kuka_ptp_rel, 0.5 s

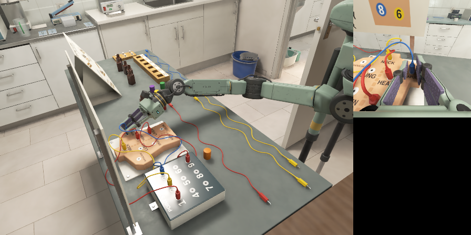R joints 79 78 -72 71 -79 38 -32, 897 -414 64, 93 12 -35, 13 -99 2, 20. Torso joints 568. Base. Camera 1032 283 611, -35 -71 -60, -87 49 -7

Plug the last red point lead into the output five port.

PTP_REL {A1 7.29, A2 2.25, A3 -2.04, A4 9.92, A5 -2.94, A6 -0.10, A7 8.35}
GRIP(20.3)
